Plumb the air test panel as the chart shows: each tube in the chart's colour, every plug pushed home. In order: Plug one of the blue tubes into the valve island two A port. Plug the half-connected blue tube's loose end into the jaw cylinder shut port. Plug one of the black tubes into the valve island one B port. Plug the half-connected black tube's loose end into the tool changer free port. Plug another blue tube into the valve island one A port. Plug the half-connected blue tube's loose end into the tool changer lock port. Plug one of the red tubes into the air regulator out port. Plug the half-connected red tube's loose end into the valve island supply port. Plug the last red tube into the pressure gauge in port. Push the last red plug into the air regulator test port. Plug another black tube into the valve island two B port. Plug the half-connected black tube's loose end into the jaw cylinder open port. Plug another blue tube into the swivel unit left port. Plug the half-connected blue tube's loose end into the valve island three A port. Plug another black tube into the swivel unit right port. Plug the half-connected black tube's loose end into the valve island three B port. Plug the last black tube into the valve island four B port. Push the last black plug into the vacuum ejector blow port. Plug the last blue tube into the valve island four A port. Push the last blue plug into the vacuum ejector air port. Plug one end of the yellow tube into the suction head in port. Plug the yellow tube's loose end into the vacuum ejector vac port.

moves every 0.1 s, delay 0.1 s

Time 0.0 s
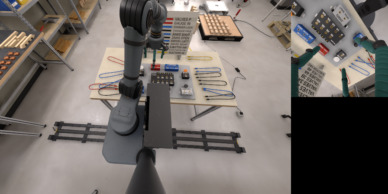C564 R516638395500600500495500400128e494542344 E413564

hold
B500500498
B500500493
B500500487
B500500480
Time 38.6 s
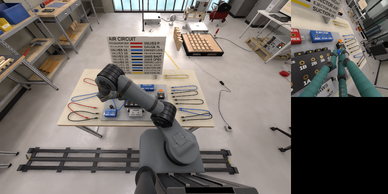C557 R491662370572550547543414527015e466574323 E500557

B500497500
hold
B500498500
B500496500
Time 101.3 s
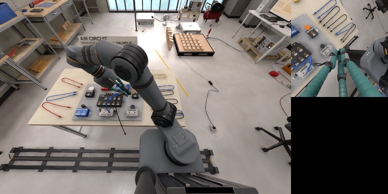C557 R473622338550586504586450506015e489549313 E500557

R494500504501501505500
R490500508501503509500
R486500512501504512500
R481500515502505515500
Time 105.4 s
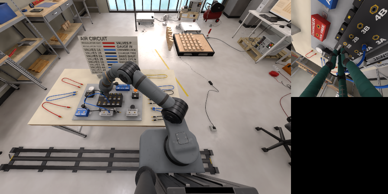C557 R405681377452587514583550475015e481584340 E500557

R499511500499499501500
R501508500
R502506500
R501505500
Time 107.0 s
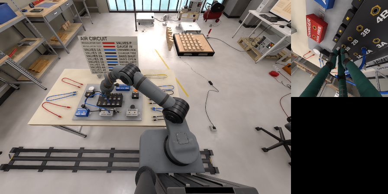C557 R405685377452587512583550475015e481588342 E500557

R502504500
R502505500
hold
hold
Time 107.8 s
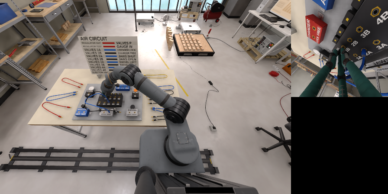C557 R405686377451586512583550476015e482589342 E500557

R499496498
R498497498
R499500499
R501504500500500500500
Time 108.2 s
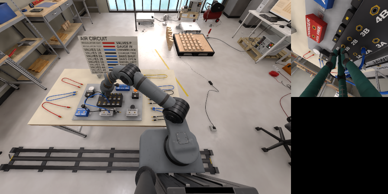C557 R405685376452587512583550476015e481588341 E500557

R502505500
R501505499
R501504498
hold
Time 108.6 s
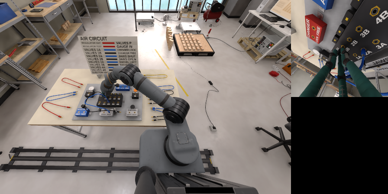C557 R405686376452587512583550476015e481588341 E500557

hold
hold
R500503499
R499500499
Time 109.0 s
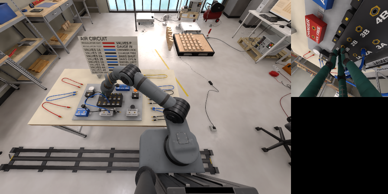C557 R405686376451586513583551476015e482589341 E500557

R498497500
R495495501
R495496502
R497501502
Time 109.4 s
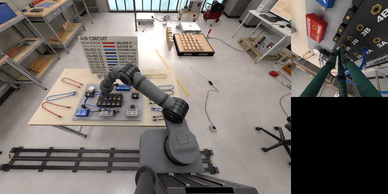C557 R404685377452587512583549476015e480588341 E500557

R500504501
R501505500
R502506500
R502507500
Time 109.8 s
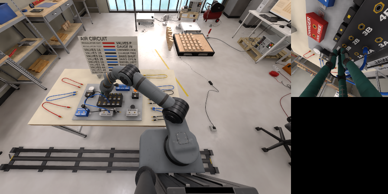C557 R403686377451586512583550476015e480589342 E500557

hold
hold
R502506500
R503504500
R503501500
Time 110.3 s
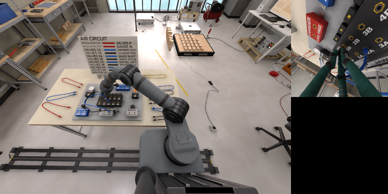C557 R403685377451586512583551476015e481589342 E500557

R503498500
R502494499
R501491499
R501493499
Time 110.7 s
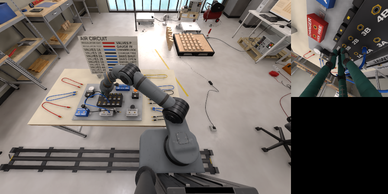C557 R404684376452587512583550476015e481587341 E500557

R501497500
R500499500
hold
hold
R498502501499499500500
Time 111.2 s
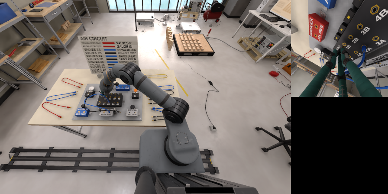C557 R405682376452587512583550476015e482586341 E500557

R497505501497498501500
R498507501497498502500
R500507501498499502500
R501507500
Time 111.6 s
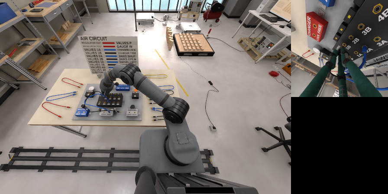C557 R404684377451587508583550476015e482589343 E500557

R501506500
R501506500
R501507500
hold
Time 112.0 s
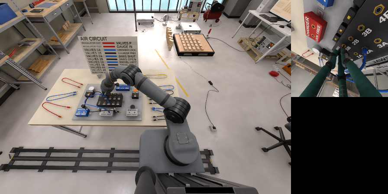C557 R404686377449586507583551476015e482591344 E500557

hold
R501505500
R501503500
R500500500
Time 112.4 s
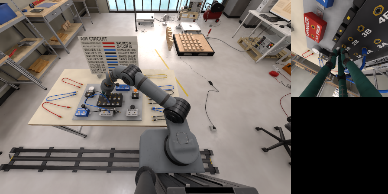C557 R404686377450586507583551476015e483591344 E500557

R500497501
R500498501
R501501500
R502504500
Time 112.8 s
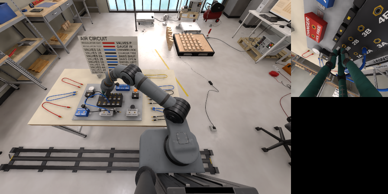C557 R404685377450586507583550476015e483590343 E500557

R502505500
R501504500
R501503500
hold
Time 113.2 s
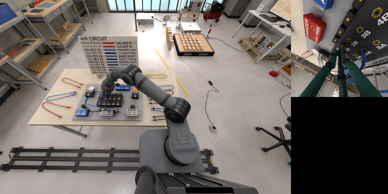C557 R405686377450586507583550476015e483591344 E500557

hold
hold
hold
R500501500
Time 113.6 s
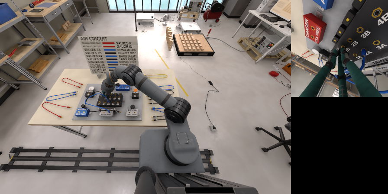C557 R405686377450586507583551476015e483591344 E500557

R499499500
R498497499
R497495498
R497497498
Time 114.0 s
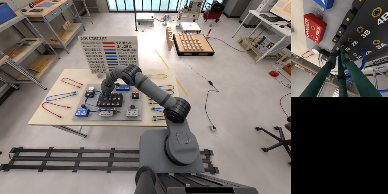C557 R405686377450586507583550476015e483590343 E500557

R499501499
R500504499
R501505499
R502506499
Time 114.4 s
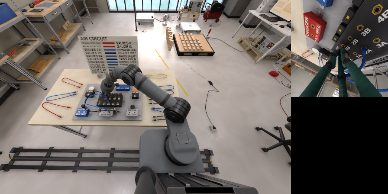C557 R404686376450586508583551476015e483590343 E500557

R502507499
hold
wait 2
R502505499
R501503500
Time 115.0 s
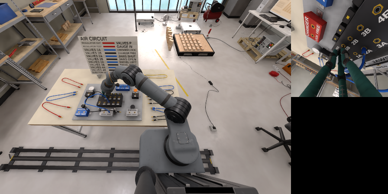C557 R404686376449586508582551476015e483591343 E500557

R499500501
R497498502
R497498502
R498501501
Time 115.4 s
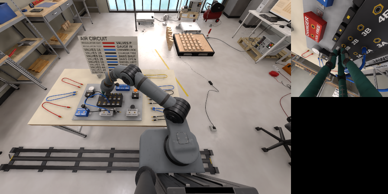C557 R404685377450586507583550476015e482590343 E500557

R499504501
R501505500
R502505500
R502506500
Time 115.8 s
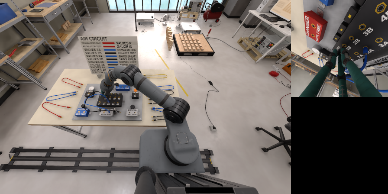C557 R403686377450586507583551476015e482591344 E500557

hold
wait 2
R502504500
R502501500
R503497500
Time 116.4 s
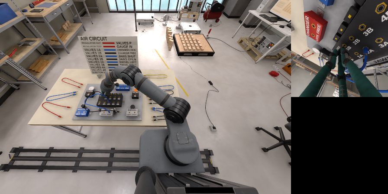C557 R403686377449586507583551476015e482591344 E500557

R502494500
R501492499
R500493499
R500495500
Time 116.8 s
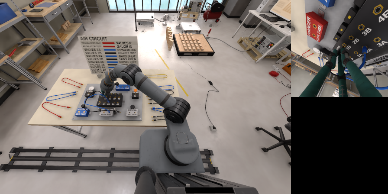C557 R404684377450586507583550476015e483589343 E500557

Re497496501
hold
hold
hold
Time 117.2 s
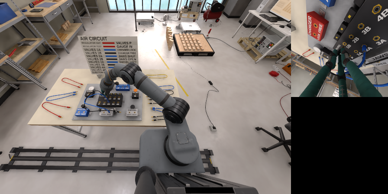C557 R404682377450586507583550476015e483588343 E500557

R500502500
R499505500501501499500
R499508500502501499500
R500508500502501499500
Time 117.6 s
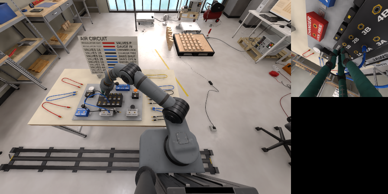C557 R404683377450586508583550476015e482588343 E500557

R501507499
R502506499
R502506500
R503507500
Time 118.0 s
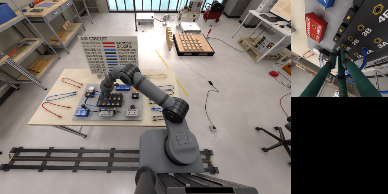C557 R404686377451586510583550476015e481589342 E500557

hold
hold
R502506500
R502504500
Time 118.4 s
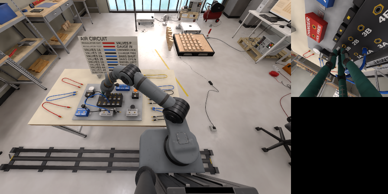C557 R404686377450586510583551476015e481589343 E500557

R502501500
R502499501
hold
R501500500
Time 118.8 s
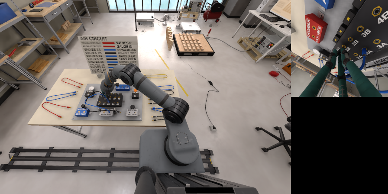C557 R405685377451587510583550476015e482589342 E500557

R501504499
R502505500
R501504500
R502504500
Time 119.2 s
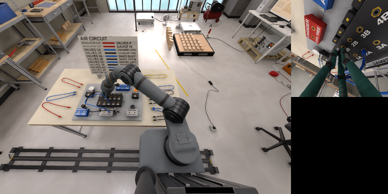C557 R405686377451587510583549476015e482589343 E500557

hold
hold
hold
R500502500
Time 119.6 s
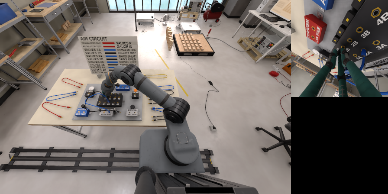C557 R405686377451586510583550476015e482589343 E500557

R500500500
R499497499
R498495499
R498497499
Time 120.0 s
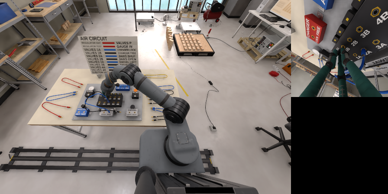C557 R405686376451587510583550476015e482589342 E500557

R499501498
R500504498
R501505499
R502506499
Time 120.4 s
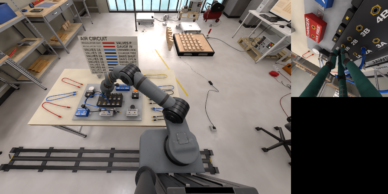C557 R404686376451587510583550476015e481588342 E500557

R502507499
hold
hold
R501505499
R501503500
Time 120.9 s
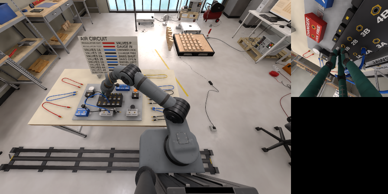C557 R404686376450586510583551476015e482589342 E500557

R499500501
R497498502
R496498502
R497501501
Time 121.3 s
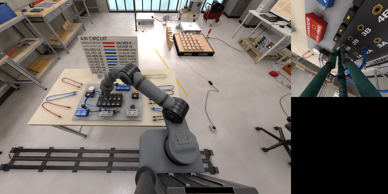C557 R404685377451587510583550476015e481589342 E500557

R500504501
R502505501
R502506500
R502507500
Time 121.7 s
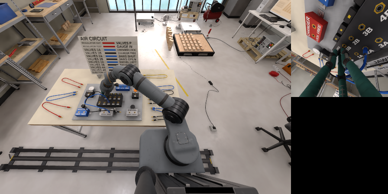C557 R403686377450586510583551476015e481590343 E500557

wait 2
R502506500
R502504500
R503501500
R503497500
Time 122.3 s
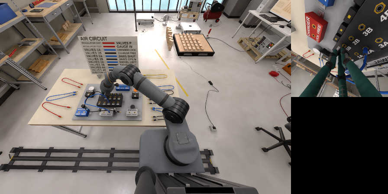C557 R403686377450586510583551476015e481590343 E500557

R502494500
R501492499
R501494499
R500496500
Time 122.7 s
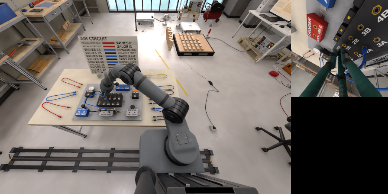C557 R404684377451587510583550476015e482587342 E500557

hold
R499499500
hold
hold
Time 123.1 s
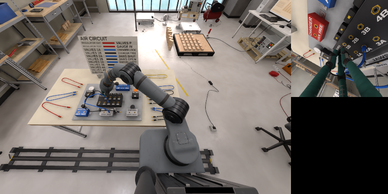C557 R404682377451587510583550476015e482587342 E500557

R500496500
R500491500
R501484500
R500477500
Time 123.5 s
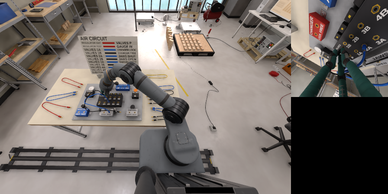C557 R404681376451587510583550476015e482585341 E500557

R500470500
R500465500
R500462500
R500463500
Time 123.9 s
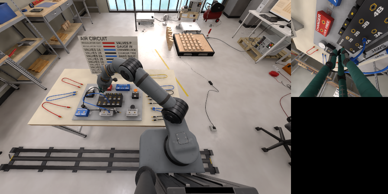C557 R405668377451587510583550476015e484577340 E500557

R500467501
R500474500
R499482500
R499489500
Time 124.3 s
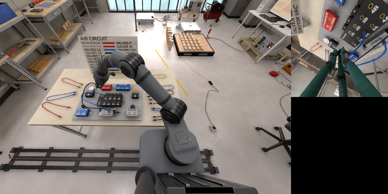C557 R405654377451587510583550476015e486570338 E500557

R500495500
R500498500
hold
hold
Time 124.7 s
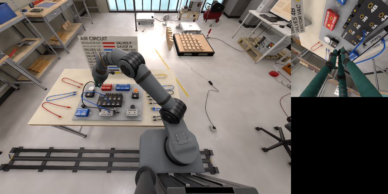C557 R405651377451587510583550476015e487569337 E500557

hold
B501505500
B501514500
B500525500
B500534500
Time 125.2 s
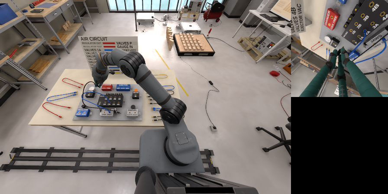C557 R404650377451587510583550476015e486569337 E500557

B500543500
B501550499
B501557499
B501562499
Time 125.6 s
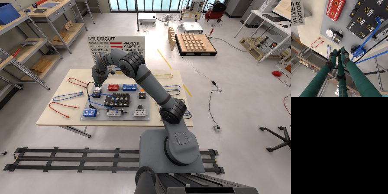C557 R404651377451587510583550476015e486569337 E500557

B501565500
B500567500
B501568499
B501567499
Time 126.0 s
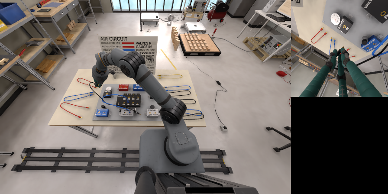C557 R404651376451587510583550476015e487569337 E500557

B500565500
B501561500
B501556499
B500549499
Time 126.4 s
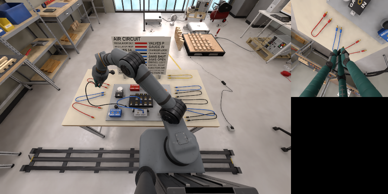C557 R405651377451587510583549476015e487569337 E500557

B500542500
B500533500
B500524500
B501514500
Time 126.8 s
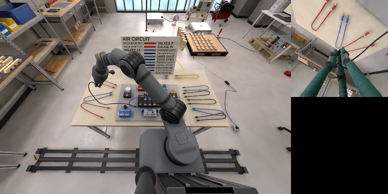C557 R405651377452587510584549476015e486569337 E500557

hold
hold
hold
hold
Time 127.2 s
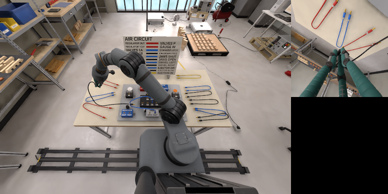C557 R405651377451587510583549476015e487569337 E500557

hold
hold
hold
hold
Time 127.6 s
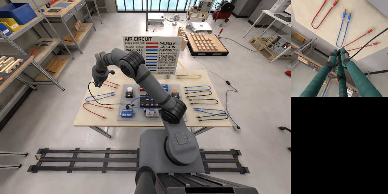C557 R405651376451587510583549476015e487569337 E500557

hold
hold
hold
R503499499499500498500
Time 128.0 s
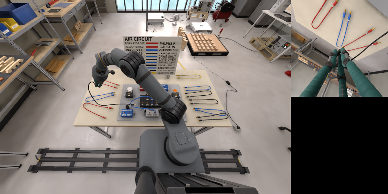C557 R405651377451587510583550476015e487569337 E500557

R506498498499500495500
R511497497498500492500
R516496496497500488500
R521495495496500484500
